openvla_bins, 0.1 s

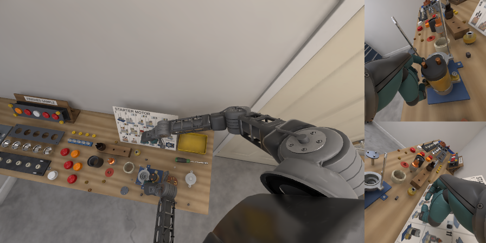R -198 133 882, 0 43 90, -100 -3 1, 5, tips 18 32 106, 18 62 108, 6 43 74, -10 40 66. L -181 391 878, -2 29 96, 99 -9 5, 0, tips 8 -36 105, 28 -58 108, 7 -44 70, -10 -40 63. Base. Camera 1027, 0 -43 -90

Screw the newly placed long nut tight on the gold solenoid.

128 128 128 128 128 128 14 128 128 128 128 128 128 128 128 128 128 128 128 128 128 128 128 128 128 11 131 129 128 126 128 128 128 128 128 128 128 128 128 128 128
